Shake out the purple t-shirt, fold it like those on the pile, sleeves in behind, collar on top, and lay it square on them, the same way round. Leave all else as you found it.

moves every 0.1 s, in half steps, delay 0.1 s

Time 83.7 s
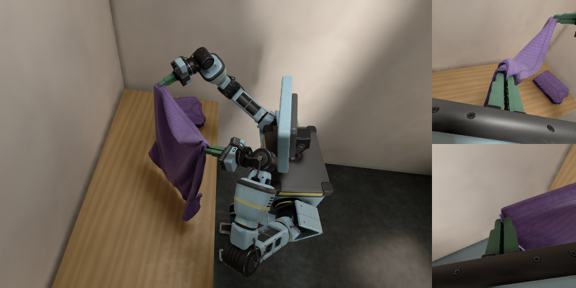C553 R468681454422538450531593521003e552719508 L521682380422545543549500587004e553705295

L503500505
hold
hold
hold
hold
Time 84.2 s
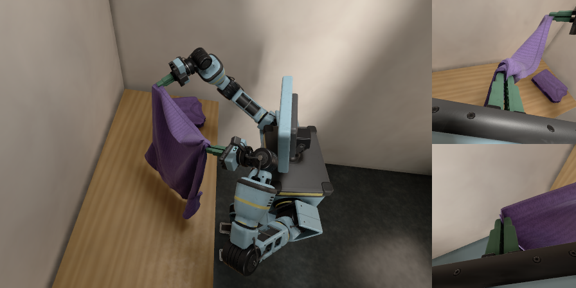C553 R467681454422537449531593521003e551720507 L522682381423546544549500587004e553705296

R502500499
L502498499
hold
hold
hold
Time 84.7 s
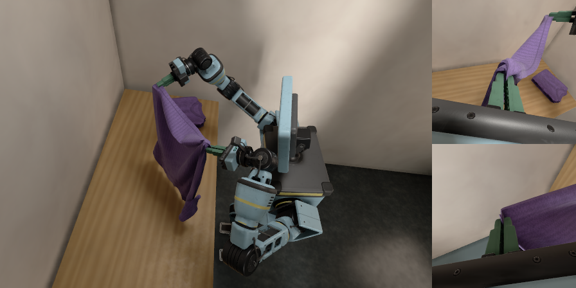C553 R467682453422537449531593521003e551720507 L522682380423546544549500587004e553705296

hold
hold
hold
hold
hold
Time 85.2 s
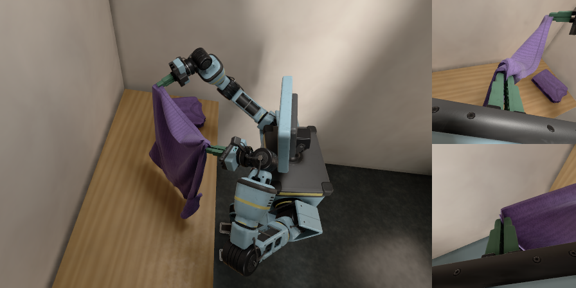C553 R467682453422537449531593521003e551720507 L522682380423546544549500587004e553705296

hold
hold
hold
hold
hold
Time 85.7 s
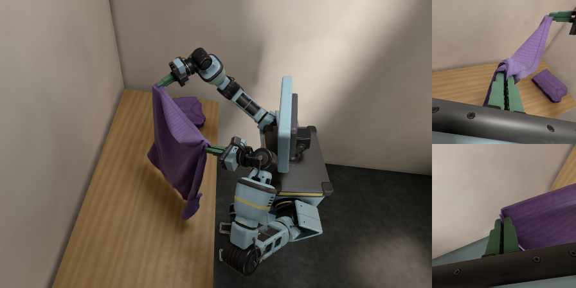C553 R467682453422537449531593521003e551720507 L522682380423546544549500587004e553705296

hold
hold
hold
hold
hold
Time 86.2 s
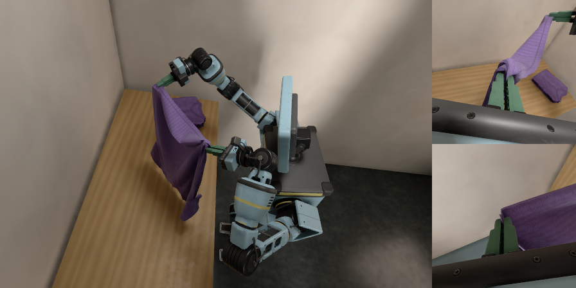C553 R467682453422537449531593521003e551720507 L522682380423546544549500587004e553705296

hold
hold
hold
hold
hold
